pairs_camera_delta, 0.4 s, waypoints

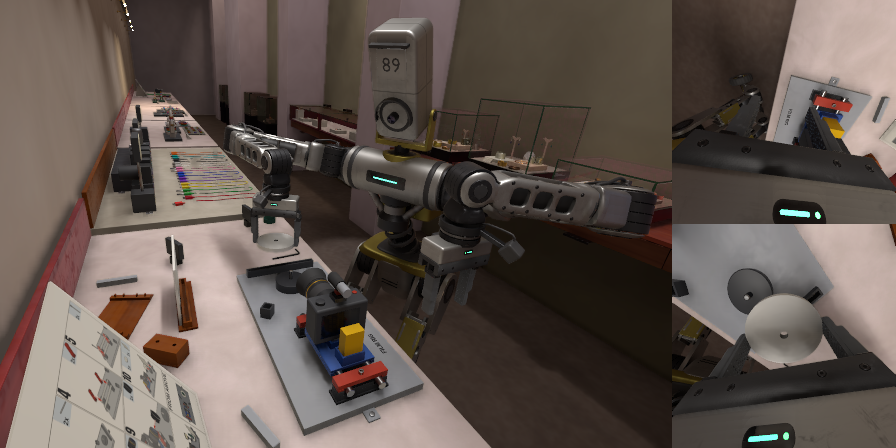R -159 41 948, -7 92 38, -100 -9 3, 97. L 188 133 619, -7 92 38, -89 12 -44, 64. Base. Camera 1354, 7 -92 -38

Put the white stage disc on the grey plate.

R: position x=+42 y=+49 z=-33 rotation rx=-0.4 ry=+0.1 rz=-0.2 grip=-10 | L: position x=+0 y=+0 z=+0
